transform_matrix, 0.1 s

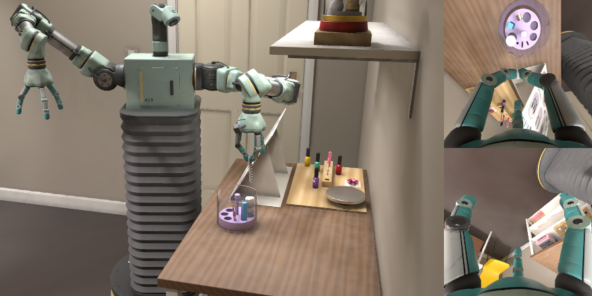R 355 -382 328, 0 0 -100, 0 100 0, 142, tips 0 -82 147, 71 41 147, -71 41 147. L 534 343 223, 1 0 -100, -4 -100 0, 50, tips 0 8 147, 7 -5 146, -71 -41 146. Base. Camera 1986 242 730, -95 1 -31, 0 100 1
right matrix: -1.000 0.000 -0.002 0.355 0.000 1.000 0.002 -0.382 0.002 0.002 -1.000 0.328; gripper: 0.142; thumb: 0.000 -0.082 0.147; index: 0.071 0.041 0.147; middle: -0.071 0.041 0.147
left matrix: 0.999 -0.041 0.007 0.534 -0.041 -0.999 0.005 0.343 0.006 -0.005 -1.000 0.223; gripper: 0.050; thumb: 0.000 0.008 0.147; index: 0.007 -0.005 0.146; middle: -0.071 -0.041 0.146
base: 0.000 0.000 0.000

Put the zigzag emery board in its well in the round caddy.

right matrix: -1.000 0.000 0.000 0.354 0.000 1.000 0.002 -0.382 0.000 0.002 -1.000 0.328
left matrix: 0.999 -0.042 0.006 0.534 -0.042 -0.999 0.004 0.326 0.006 -0.004 -1.000 0.219; gripper: 0.035; thumb: 0.000 0.004 0.145; index: -0.001 0.002 0.141
